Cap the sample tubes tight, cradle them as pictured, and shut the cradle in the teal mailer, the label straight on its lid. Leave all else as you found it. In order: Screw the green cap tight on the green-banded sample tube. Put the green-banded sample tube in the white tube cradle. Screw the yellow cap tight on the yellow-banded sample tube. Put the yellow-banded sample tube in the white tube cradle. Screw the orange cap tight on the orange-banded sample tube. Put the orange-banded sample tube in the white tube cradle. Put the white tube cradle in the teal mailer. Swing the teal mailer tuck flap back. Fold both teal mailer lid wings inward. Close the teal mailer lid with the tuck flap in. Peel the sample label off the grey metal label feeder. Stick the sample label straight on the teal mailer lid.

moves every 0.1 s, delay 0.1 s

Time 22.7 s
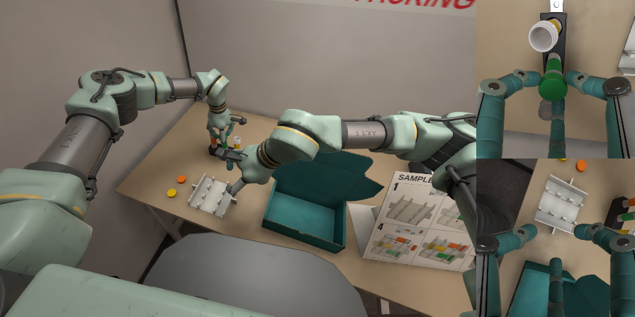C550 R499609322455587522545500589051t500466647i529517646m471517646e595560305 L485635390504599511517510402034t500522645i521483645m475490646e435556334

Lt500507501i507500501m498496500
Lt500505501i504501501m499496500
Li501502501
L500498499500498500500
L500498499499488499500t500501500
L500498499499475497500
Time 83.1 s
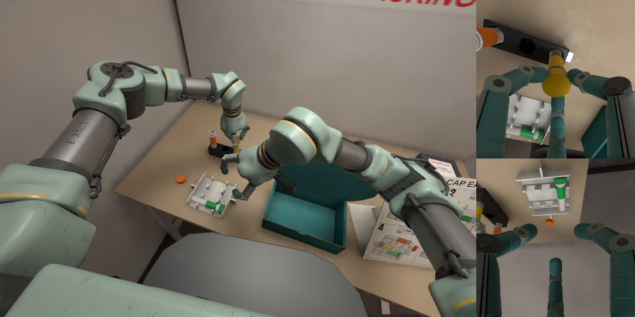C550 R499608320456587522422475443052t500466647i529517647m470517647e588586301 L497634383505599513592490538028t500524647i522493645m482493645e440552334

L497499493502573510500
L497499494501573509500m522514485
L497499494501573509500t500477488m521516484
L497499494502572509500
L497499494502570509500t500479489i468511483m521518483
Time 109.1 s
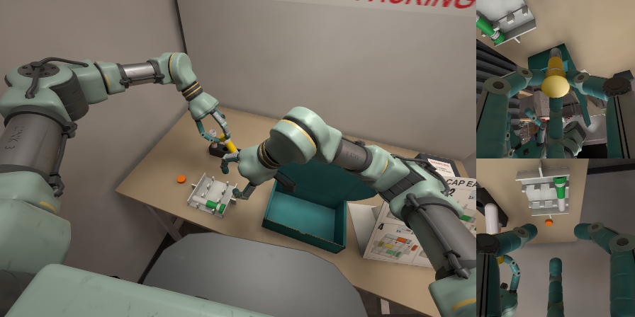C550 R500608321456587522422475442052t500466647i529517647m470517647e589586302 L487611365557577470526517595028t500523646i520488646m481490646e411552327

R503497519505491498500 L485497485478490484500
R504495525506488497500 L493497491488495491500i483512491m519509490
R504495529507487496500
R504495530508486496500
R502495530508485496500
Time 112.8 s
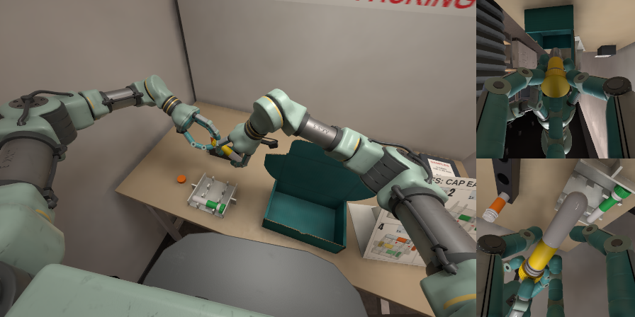C550 R494617351456587522455500411035t500475647i522513647m478513647e581583306 L481610360577550461519541589028t500523646i520489646m482490646e403563322

Ri499499500m501499500
Rt500507498i493496498m507496498
Rt500511496i488493495m512493495
Rt500513495i486491493m513492494
Rt500512495
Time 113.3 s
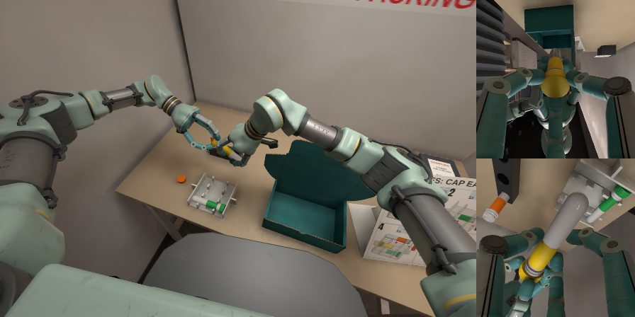C550 R494617351456587522455500411027t500476647i517512645m483512645e581583306 L481610360577550461519541589028t500523646i520489646m482489646e403563322

Ri492492496m508492496
Rt500512495i494493497
Rm506493497
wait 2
Ri495492496m505492496 L501499498t500493497i490506496m509505496
Lt500501500i499500500m501500500
Ri493492496m507493496 Lt500501500i501499500m499499500
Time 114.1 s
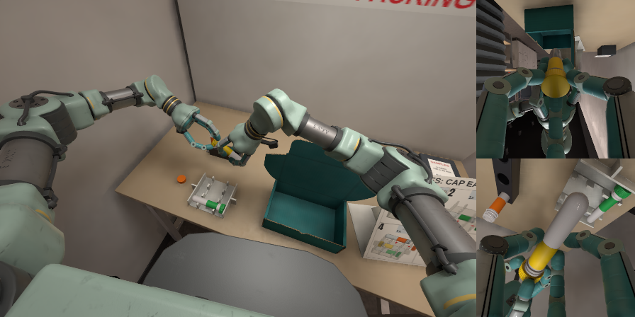C550 R494617351456587522455500411024t500476647i513511644m486511644e581583306 L481610360577550461519541589029t500523646i520488646m481489646e403563322

Lt500502500i502499500m498499500
Lt500503500i503499500m497498500
Lt500508500i507496500m492495500
Li507496500m492495500
Lt500505500
hold
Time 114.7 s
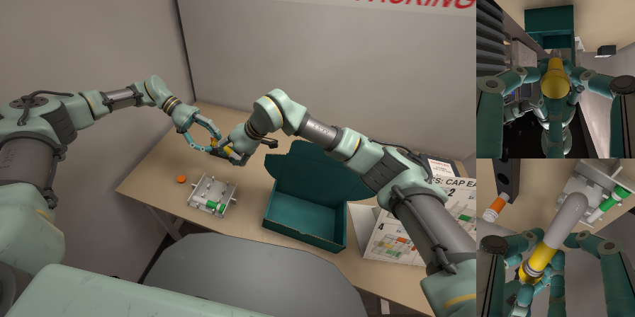C550 R494617351456587522455500411023t500476647i513511644m487512644e581583306 L481610360577550461519541589048t500532646i528484646m472484647e403563322

Lt500501500
L498496500
Ri494492496m505492496 L493493502
L484489507500500501500
L474485511500500502500
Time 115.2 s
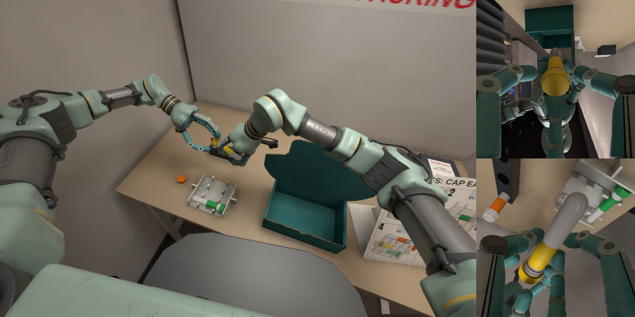C550 R494617351456587522455500411023t500476647i513511644m487511644e581583306 L480609360577550461519541589051t500533646i529483646m471483647e402563322

R499500498500499499500 L468491511501499507500
R497503496499499497500 L467504507502497514500
R491511493497498493500 L468524500504495522500
R484522488495498488500 L469540495505492529500
R476533483493497482500 L468551491507490534500
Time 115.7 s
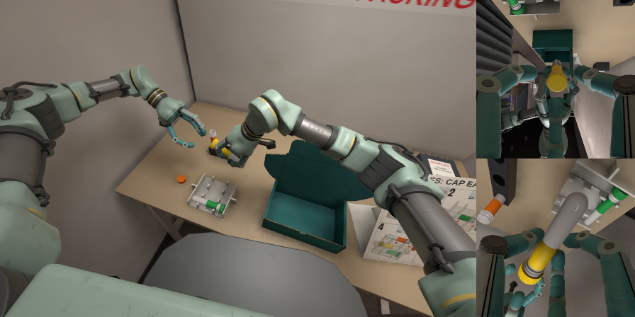C550 R492620350459589520456500410023t500476647i513511644m487511644e579582307 L466612364568564465508541591051t500533646i529483646m471483647e400558321

R470541479491496477500 L468556490508488536500
R467544478489496475500 L468557490510487537500e494491497
R469543478489496476500 L469558490511487536500
R475539482491497481500 L471556491512486534500
R483536486494497487500 L473552491512487531500
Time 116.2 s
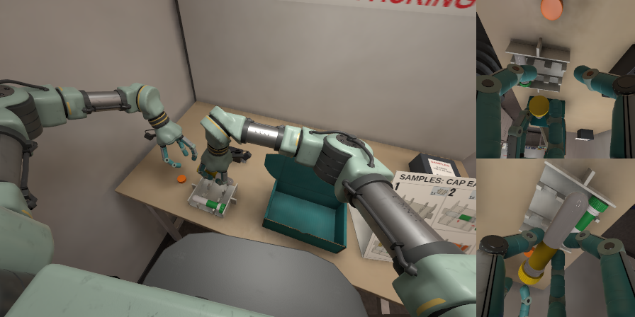C550 R481638342490599504461500408023t500476647i513511644m487511644e555578312 L451637361531594484473524593051t500533646i529483646m471483647e395554317

R491531491497498492500 L478543492511488526500
R497526495 L484531494509491519500
R500517498500500499500 L491519496506494512500
hold
R500502498
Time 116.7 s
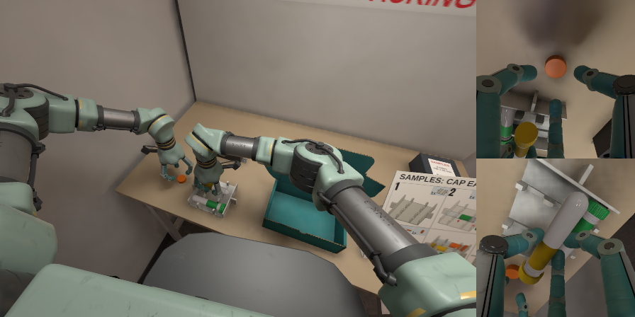C550 R477650339500600500463500407023t500476647i513511644m487511644e541581309 L442653359501600499456501590051t500533646i529483646m471483647e398555319

L500499498
hold
hold
R501504499 L501501498
R500509499 L501504499
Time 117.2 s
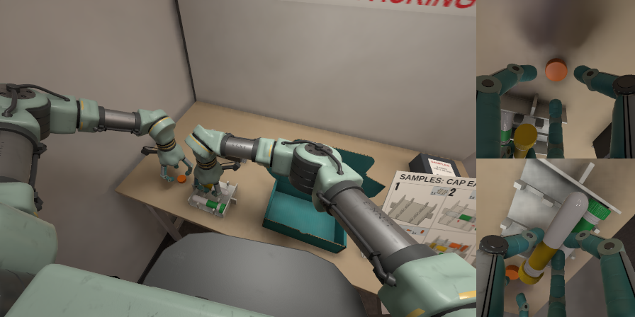C550 R477650339499600500463500407023t500476647i513511644m487511644e541582309 L442654359500600500455501589051t500533646i529483646m471483647e398555320

R500512499 L501511499
R500511499 L501516499
R501511499 L501520499
R501511499501500501500 L501520499
R501509499 L501516498
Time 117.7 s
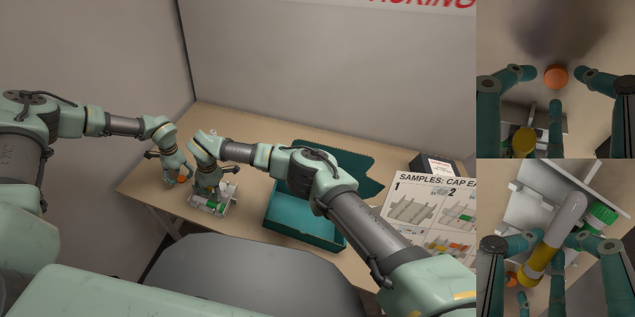C550 R477656339499600500463500407022t500476647i513511644m488511643e540585308 L442661359500600499455501589051t500533646i529483646m471483647e400560321

R502507499 L501511498
L501505498
hold
hold
hold
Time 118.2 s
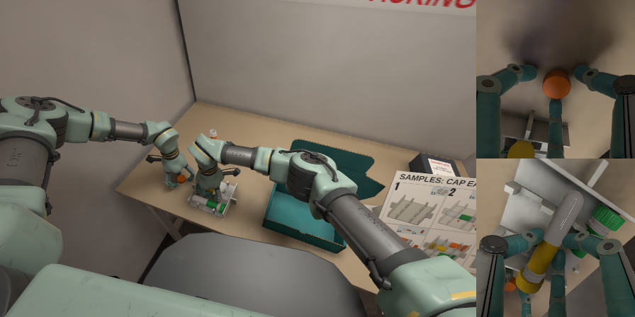C550 R477658339498600501463500407021t500476647i512511644m488511643e540587307 L442664359500600500455501589051t500533646i529483646m471483647e401562321

hold
Ri496493497m503492498
hold
L500498500
hold
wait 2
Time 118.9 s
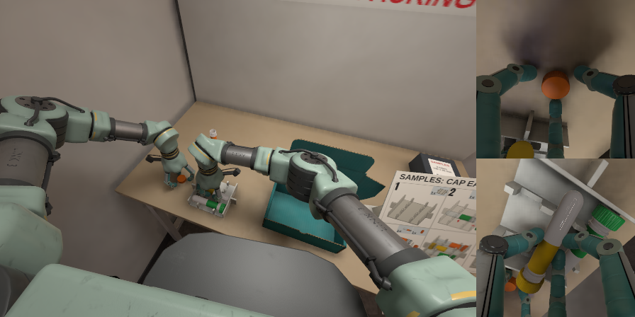C550 R477658339498600501463500407021t500476647i512511644m488511643e540587307 L442664359500600500455501589051t500533646i529483646m471483647e401562321

Rt500509497i497495498m503495499 Lt500497500i497502500m504502500
Rt500503499i499498499m501498499 Lt500496500i496502500m504503500
Rt500499500i501500500m499500500 Lt500496500i496502500m504503500
Rt500498500i502501500m498501500 Lt500496500i496502500m504503500
Rt500498499i503501500m497501500 Lt500496500i496502500m505502500
Ri502501500 Lt500496500i496502500m505502500
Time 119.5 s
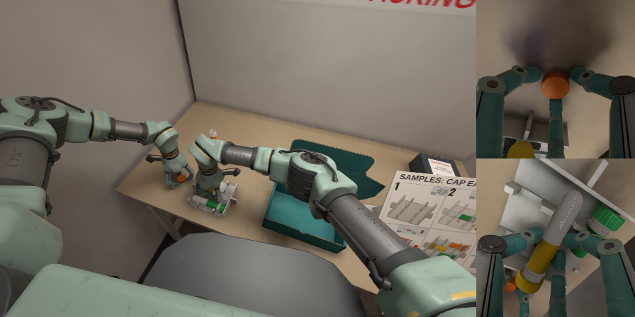C550 R477658339498600501463500407025t500473647i513511644m487513643e540587307 L442664359500600500455501589040t500528646i524486646m476487647e401562321

Lt500496500i496502500m505502500
Rt500501500 Lt500496500i496503500m504503500
L501498498t500496500i499501500m502501500
Lt500498499i496503498m505503498
Lt500493497i489506495m511506495
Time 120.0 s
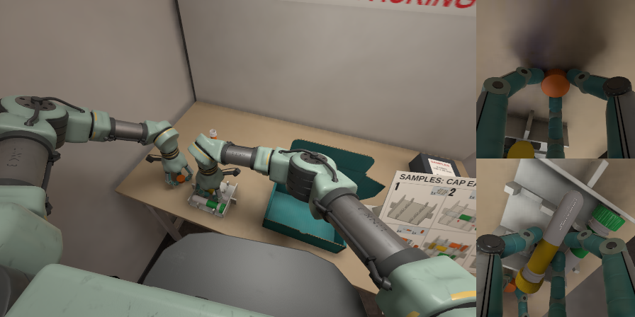C550 R477658339499600501463500407027t500474646i514512644m485513643e540587307 L442664359500600500455501589032t500524647i522488647m480488647e401562321

Lt500488495i483509492m517510491
L501498499t500488495
R501497498 L501493499m515509492
R501495498 L501487499
R501491499 L501478498
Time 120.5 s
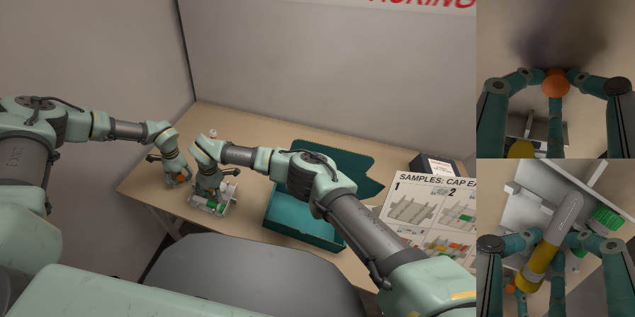C550 R477658339499600501463500407027t500474646i514512644m485513643e540587307 L442663359500600500455501589029t500523646i520488646m482489646e401562321

R501489499 L500472498
R501489499i501500500 L500472498
R501491498i505501502m496500502 L500477499
Ri507501502m494500502 L501486499
Ri506501502m494500502
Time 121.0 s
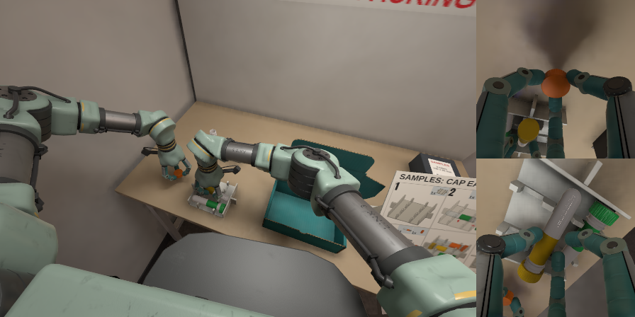C550 R477655339498600501463500407030t500474646i517513645m483513644e541585308 L442654359500600500455500589029t500523646i520488646m482489646e398556320

Ri504501501m496500502
Rm497500501 L501498498
hold
R500497499t500495500i505502500m495503500 L501497498
R500492498t500492500i508503500m493504500 L503493501500495501500e506496504
R501486498 L505485504500488501500e506492505
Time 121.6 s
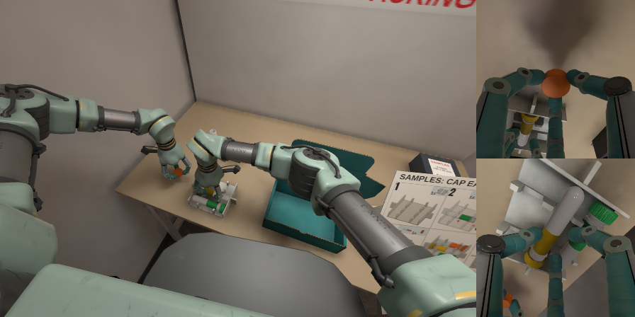C550 R477654339499600501463500407038t500473646i523514646m477513646e541584308 L442653359500600500455501589029t500523646i520488646m482489646e398555319

R501473498 L510471511500475500500e510486506
R502464499500498500500 L515459516501462500500e510483506
R503457497501490501500 L519448521501451500500t500488495i485509493
R506458495502481503500 L522444523500445500500
R511465491504467504500e525481507 L524449526500442500500
